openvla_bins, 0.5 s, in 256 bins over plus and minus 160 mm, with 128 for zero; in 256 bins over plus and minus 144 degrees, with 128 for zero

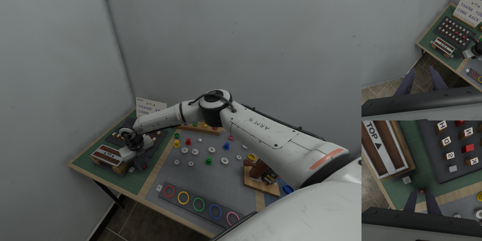R -181 226 594, 0 77 64, 78 -40 48, 26. L -442 112 231, -16 49 86, 91 -27 32, 49. Base. Head -25 40. Camera 1369, 0 -77 -64

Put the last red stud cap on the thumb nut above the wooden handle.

128 128 128 128 128 128 0 128 128 128 128 128 128 97 128 128 128 128 128
